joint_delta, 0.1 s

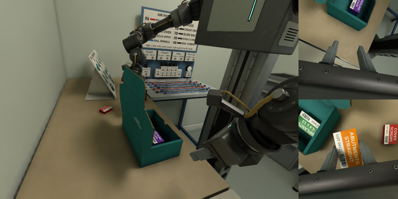R joints 54 42 -80 110 -56 -34 91, 474 -178 106, 27 30 -91, 74 -67 0, 47. L joints 78 58 -111 106 -37 11 58, 439 267 157, -1 -57 -82, -97 -19 14, 45. Torso joints 931. Base. Camera 690 432 394, -43 -80 -41, -90 43 10

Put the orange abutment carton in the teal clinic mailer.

R510428482494474519425495 L500500500499500500500500 B500500500
